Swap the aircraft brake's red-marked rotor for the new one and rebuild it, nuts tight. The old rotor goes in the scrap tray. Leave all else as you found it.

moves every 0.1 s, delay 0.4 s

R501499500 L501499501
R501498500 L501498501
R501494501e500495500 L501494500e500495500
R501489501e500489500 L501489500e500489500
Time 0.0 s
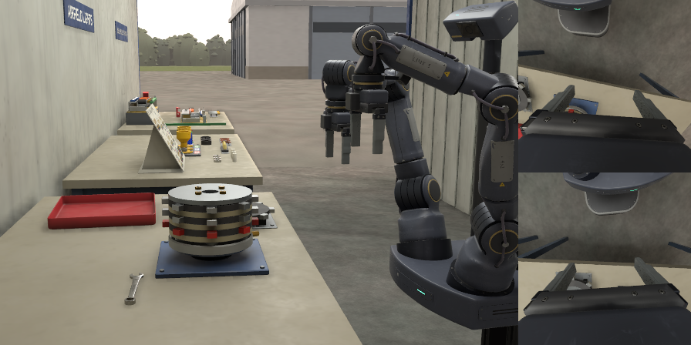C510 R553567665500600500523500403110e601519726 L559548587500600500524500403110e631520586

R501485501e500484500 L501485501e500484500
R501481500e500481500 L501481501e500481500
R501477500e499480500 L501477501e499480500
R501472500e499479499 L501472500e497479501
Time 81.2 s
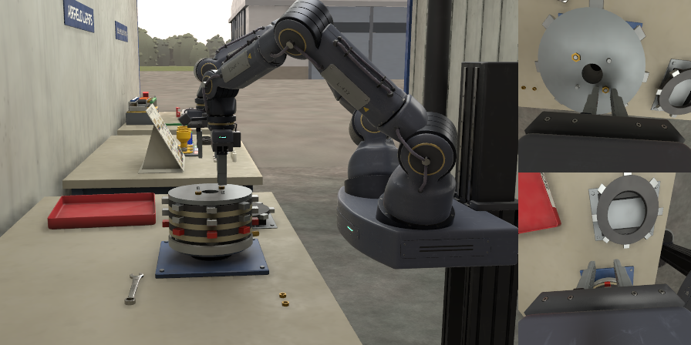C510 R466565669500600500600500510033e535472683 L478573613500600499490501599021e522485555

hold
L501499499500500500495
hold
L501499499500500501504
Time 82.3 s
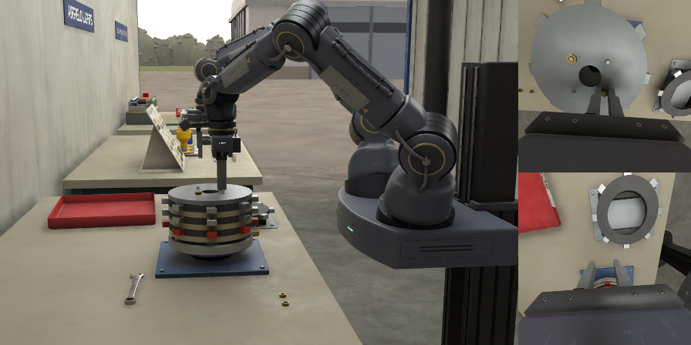C510 R466565669500600500600500510033e535472683 L478576614500600500490500600012e521486555

L501499499500451500500
L501499499500444500500
L501499499500443500500
L501499499499442500500
L501499499499443500500
L501499499500443500500
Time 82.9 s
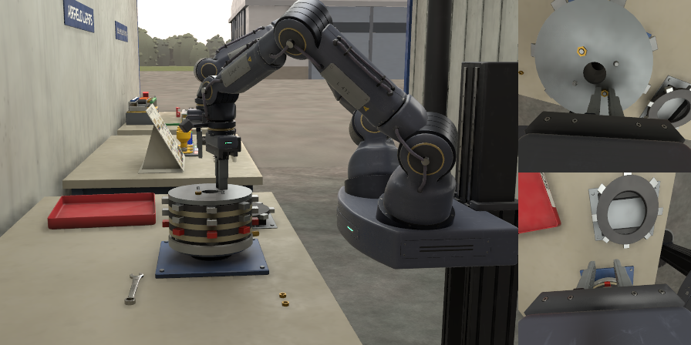C510 R466565669500600500600500510033e535472683 L478576614500600500455500589012e523484558

L501499499500443500500
L501499499500442500500
L501499499499443500500
L501499499499443500500
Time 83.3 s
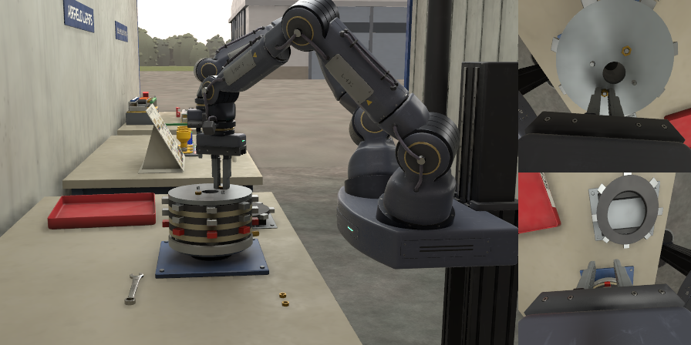C510 R466565669500600500600500510033e535472683 L478576614500600500403500524012e527481563

L501499499500444500500
L501499499500444500500
L501499499500443500500
L501499499500444500500
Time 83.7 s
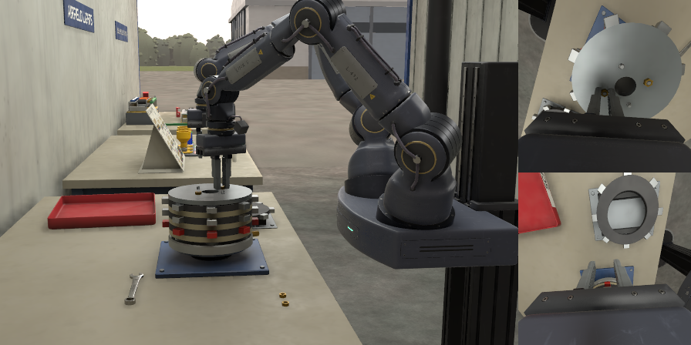C510 R466565669500600500600500510033e535472683 L478576614500600500420500440012e531478570

L501499499500443500500
L501499499500443500500
L501499499499443500500
L501499499499444500500
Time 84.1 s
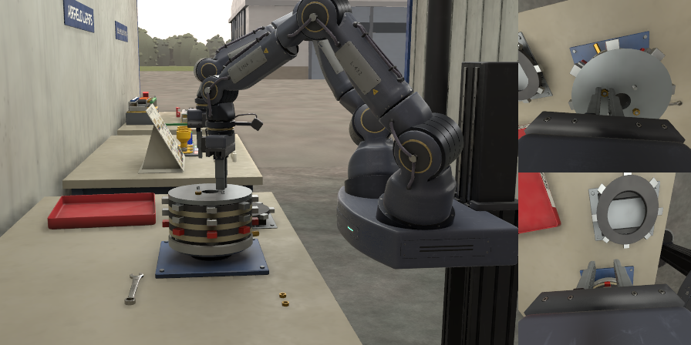C510 R466565669500600500600500510033e535472683 L478576614501600500494500400012e535477577

L501499499500444501500e511503522
L501499499500444501500
L501499499499444500500
L501499499500443500500
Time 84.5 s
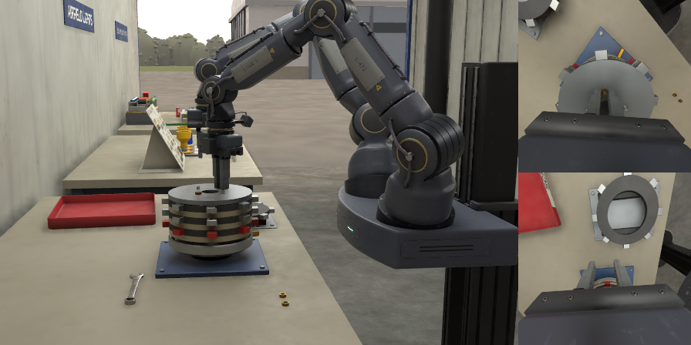C510 R466565669500600500600500510033e535472683 L478575613501600500573500432012e539477584

L501499499500448500510
L501499499500467500507
hold
hold
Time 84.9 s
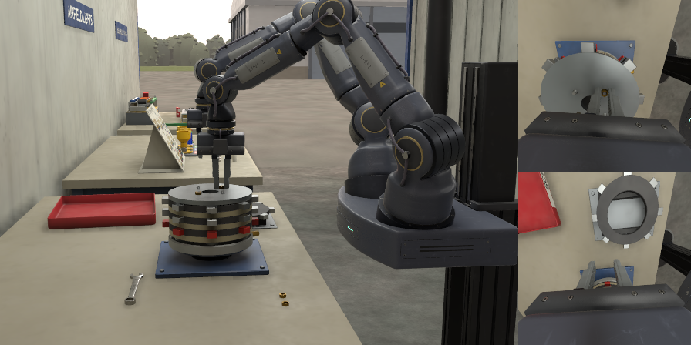C510 R466565669500600500600500510033e535472683 L478575613501600500599499512012e544479594

L501499499499504501500
L501499499500524501500
L502499499500546500500
L501500499500555500500
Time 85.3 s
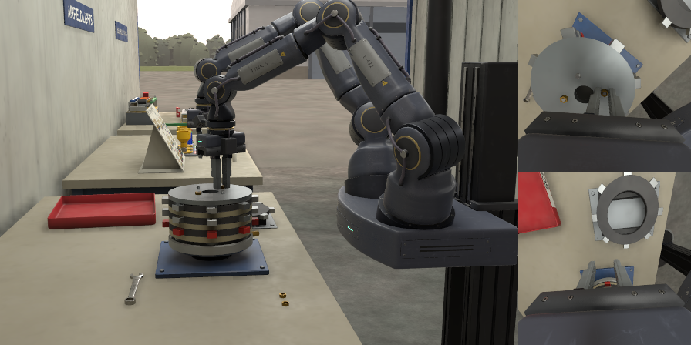C510 R466565669500600500600500510033e535472683 L478575614501600501581499559019e546480598

L501500500500558500500
L501499499500558500500
L501499499500557500500
L501499499500557500500
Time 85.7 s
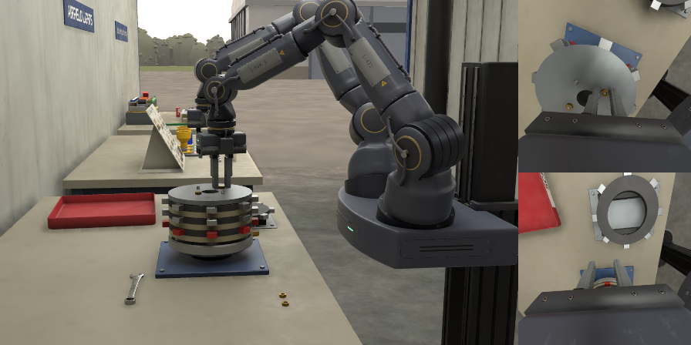C510 R466565669500600499600500510033e535472683 L478575613500600500596500527019e544479595

L501499499500557500500
L501499499500557500500
L502499499500558500500
L502499499500558500500
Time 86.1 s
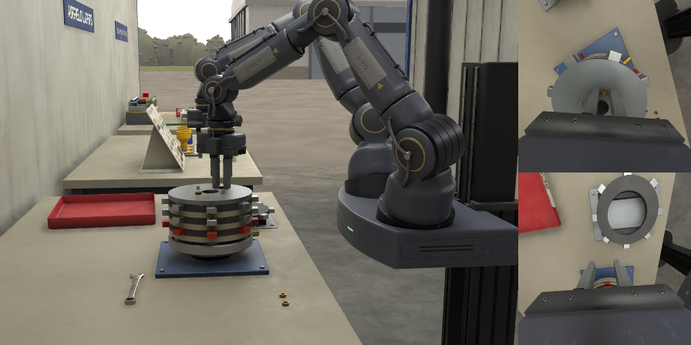C510 R466565669500600499600500510033e535472683 L478575614500600500582500443019e540477586

L501499499500558500500
L501500499500558499500
L501500499500557500500
L501499500500557500500e491504487
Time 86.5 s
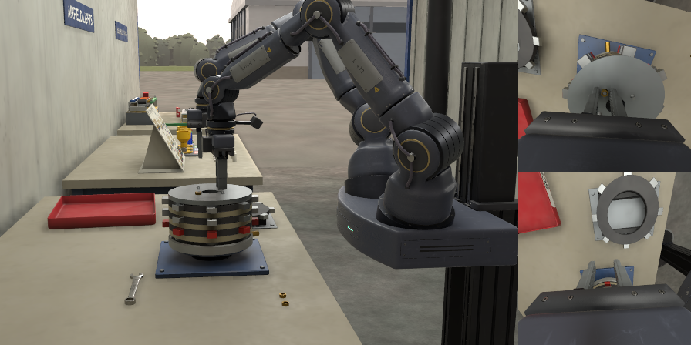C510 R466565669500600499600500510033e535472683 L478575614500600500509500400019e536477578

L501499499500556500500
L501500499500558500500
L502500499500557500500
L502499499500556500500
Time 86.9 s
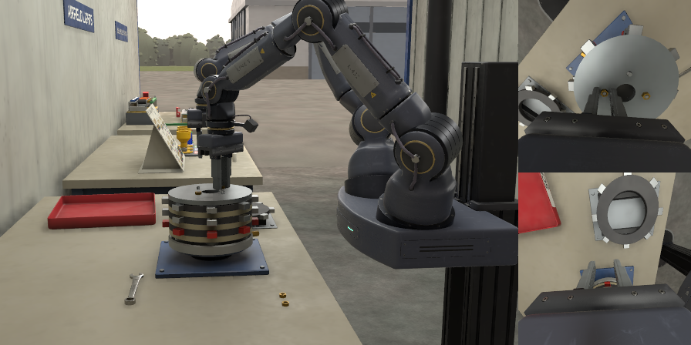C510 R466565669500600499600500510033e535472683 L478575613500600500429500430019e531478570

L501499499500556500500
L501500499500556500500
L501499500501557500500
L501499499500557500500
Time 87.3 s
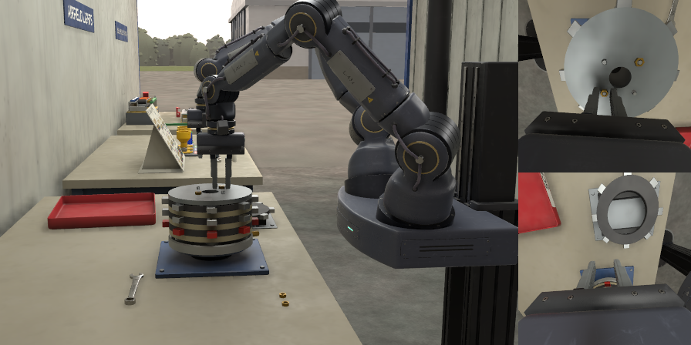C510 R466565669500600499600500510033e535472683 L478575614500600500400500509019e527480564

L501499499500554500490
L501500499500533500500
L501500499500511500500
hold
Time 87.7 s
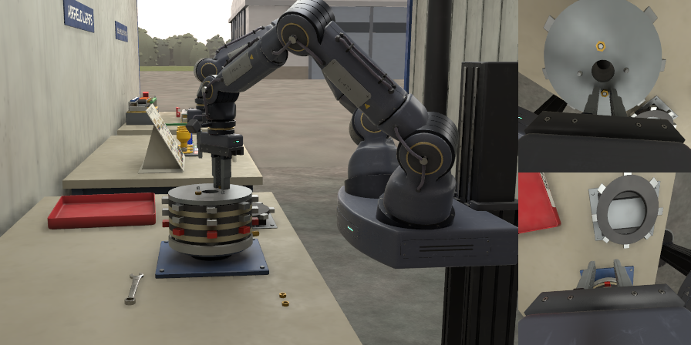C510 R466565669500600499600500510033e535472683 L478575614500600500442500581019e523484558

L502499499500500500495
hold
L502499499500496500500
L502499499500475500504
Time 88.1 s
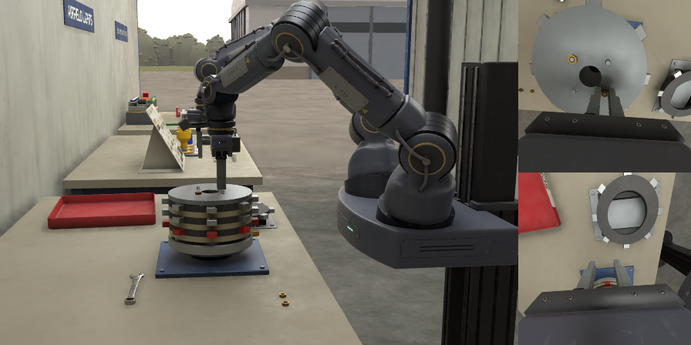C510 R466565669500600499600500510033e535472683 L478575614500600500490500600013e521486555

L502499499500454500500
L502499499500445500500
L502499499500444500500
L501499500500443500500
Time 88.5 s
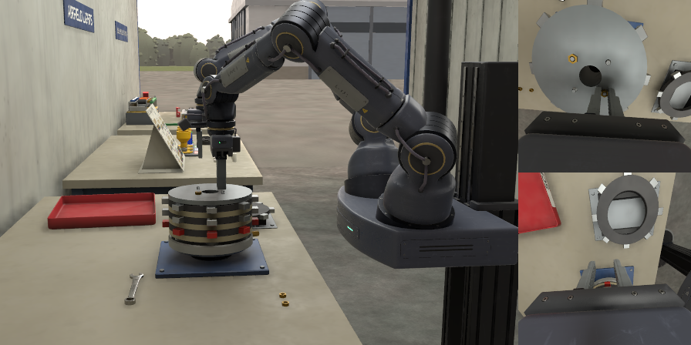C510 R466565669500600500600500510033e535472683 L478575614500600500482500598012e521486555

L501499500500442500500
L501499500500443500500
L501499500500442500500
L501499500500442500500
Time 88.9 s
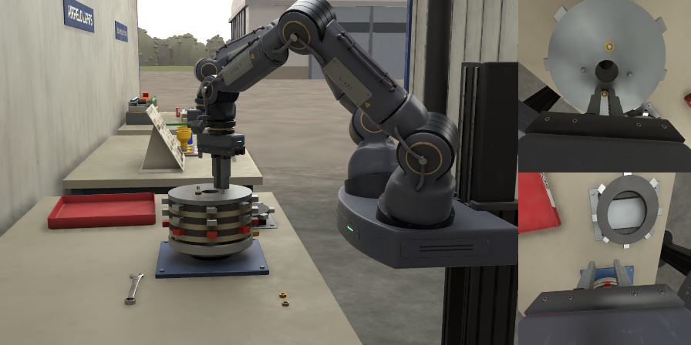C510 R466565669500600500600500510033e535472683 L478575613500600500416500554012e524483560

L501499500500442500500
L501499500500443500500e511495519
L501499499500444500500
L501499499500444500500
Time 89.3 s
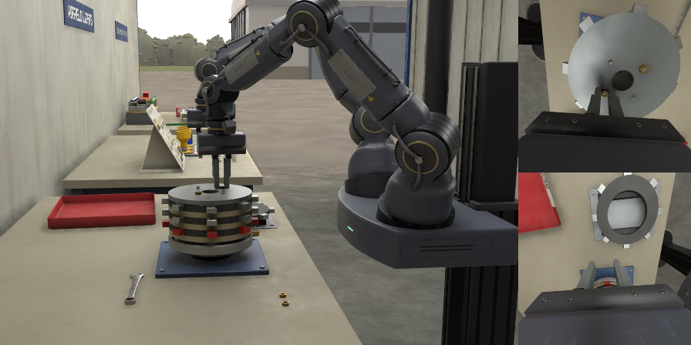C510 R466565669500600500600500510033e535472683 L478575613500600500405500469012e528479566

L501499499499443500500
L501499499499443500500
L501499499500442501500
L501499499500443501500
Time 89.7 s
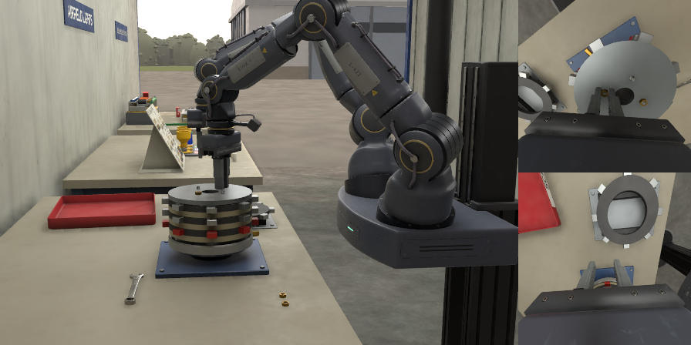C510 R466565669500600500600500510033e535472683 L478575613501600500462501408012e533477573

L501499499500444500500
L501499499500442500500
L501499499500442500500
L501499499500443500500
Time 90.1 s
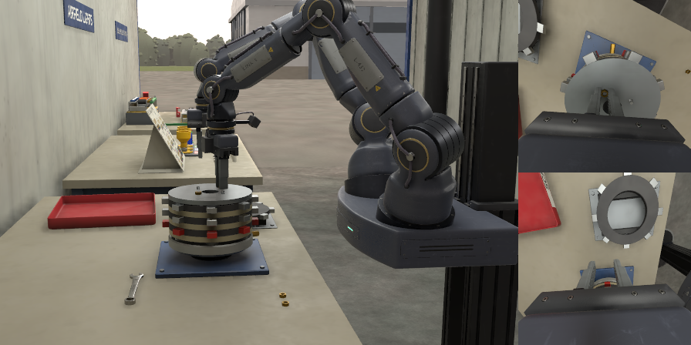C510 R466565669500600500600500510033e535472683 L478575614500600500546500411012e537476581

L501499499499443500500
L501499499499444500500
L501499499500446500510
L501499499500467500507
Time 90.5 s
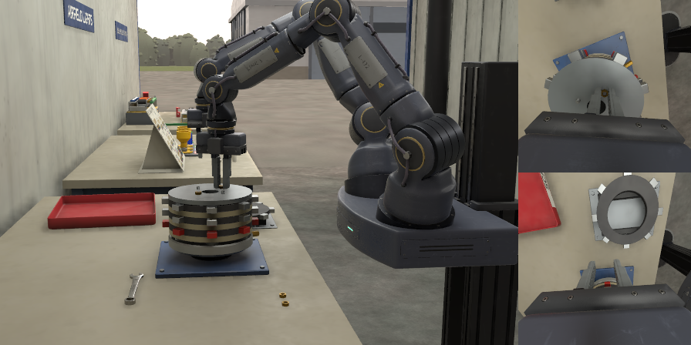C510 R466565669500600500600500510033e535472683 L478575614500600501598500479012e541477589

hold
hold
hold
hold
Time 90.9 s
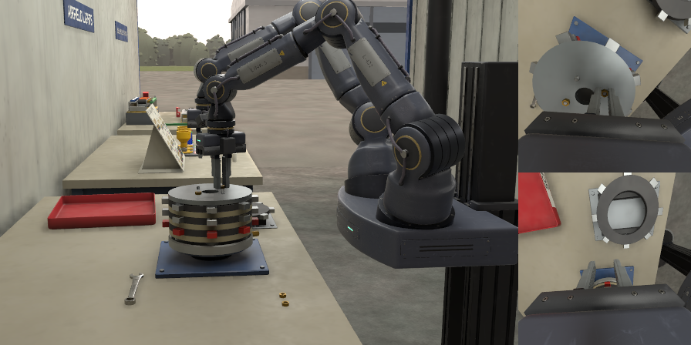C510 R466565669500600500600500510033e535472683 L478575614500600500583499556012e545479597

hold
hold
L501499499500524500500
L501499499500548500500
L501499498501556501500
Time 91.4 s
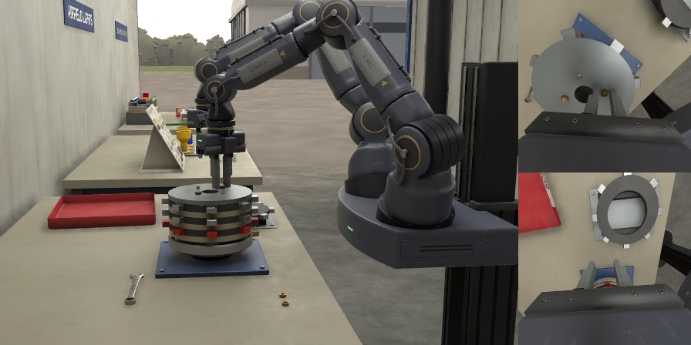C510 R466565669500600499600500510033e535472683 L478575614500600500581500558019e546480598

L501499499501558500500
L501499499500557500500
L501499499500557500500
L502499499500557500500
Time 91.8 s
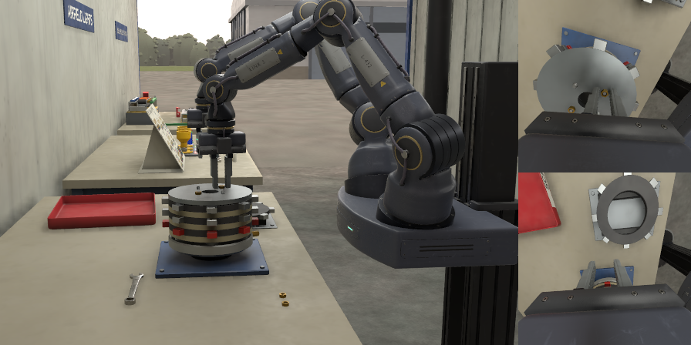C510 R466565669500600499600500510033e535472683 L478575614500600500599500515019e544479594

L501499499500558500500e491500485
L501499499500557500500
L502500500500558500500
L501500499501558500500
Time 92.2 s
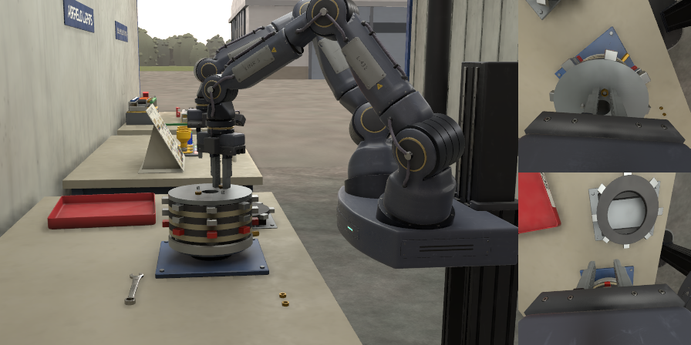C510 R466565669500600499600500510033e535472683 L478575614501600500575500434019e540477586

L501499499501556500500
L501499499500556500500
L502499499500558500500
L501499499500558500500
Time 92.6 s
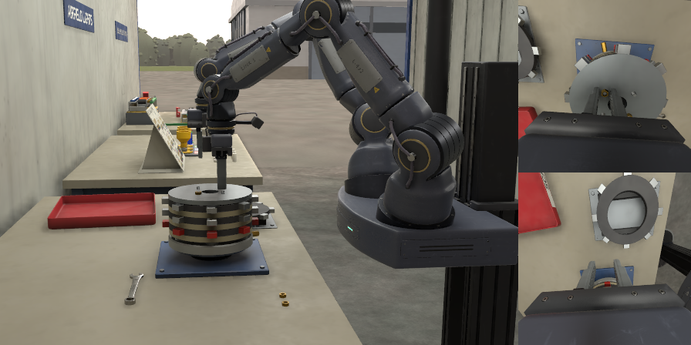C510 R466565669500600499600500510033e535472683 L478575614500600500497500400019e536477578

L501500499500557500500
L501500499500557500500
L501499499500556500500
L501499499500557500500
